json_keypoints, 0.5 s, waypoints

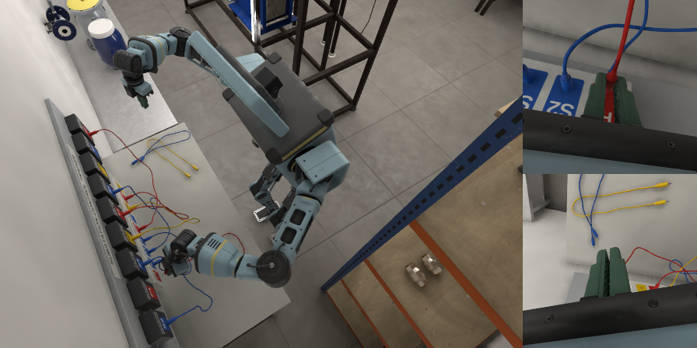R 429 -397 1141, 7 4 -100, -43 90 0, 3. L 632 200 938, 50 -2 -87, 0 100 -2, 12. Base. Camera 452 580 2128, -24 -41 -88, -86 51 -1
{"right": {"points": [420.2, -401.1, 1260.7, 433.5, -407.1, 1141.0, 423.6, -386.3, 1141.1]}, "left": {"points": [572.0, 202.7, 1042.1, 632.0, 216.2, 937.9, 632.1, 184.7, 938.7]}, "base": [0.0, 0.0, 0.000]}

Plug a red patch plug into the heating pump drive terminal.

{"right": {"points": [420.2, -401.2, 1260.3, 434.2, -408.8, 1140.6, 422.8, -384.8, 1140.7]}, "left": {"points": [592.1, 202.1, 1042.6, 652.3, 209.6, 938.5, 652.3, 189.6, 939.0]}, "base": [0.1, 0.1, 0.000]}
